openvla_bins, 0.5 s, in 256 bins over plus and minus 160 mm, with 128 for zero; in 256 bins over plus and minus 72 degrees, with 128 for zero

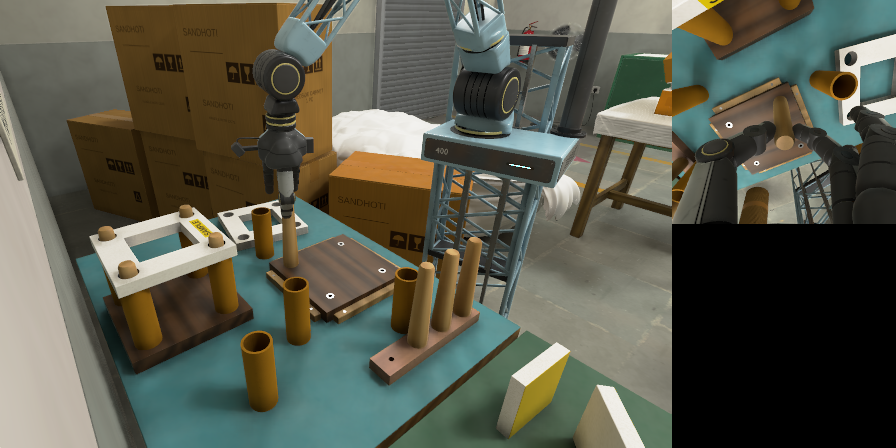R -114 -45 885, -2 85 52, -20 -51 83, 20, tips 0 -22 174, 30 95 176, 0 20 177, -30 98 175. Base. Camera 1453, 0 -88 -47

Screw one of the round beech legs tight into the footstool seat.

131 103 111 128 123 125 43 128 119 129 128 128 128 128 141 131 128 128 128 128 128 128
